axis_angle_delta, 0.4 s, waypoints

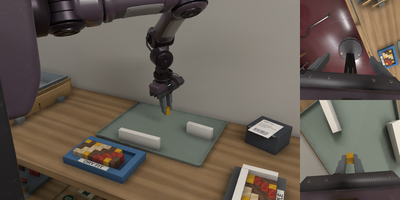R 267 -644 960, 3 -16 -99, -20 97 -16, 19. L 373 41 1257, 0 0 -100, 0 -100 0, 110. Base. Camera -606 -36 1470, 78 -48 -41, -52 -86 1

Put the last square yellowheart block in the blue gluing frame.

right position: -6.4 14.2 -0.2; rotation: 0.47 0.16 0.87 17.6; gripper: 1.1
left position: 0.0 0.0 0.0; rotation: -0.53 -0.84 -0.03 0.1
base: 0.0 0.0 0.0
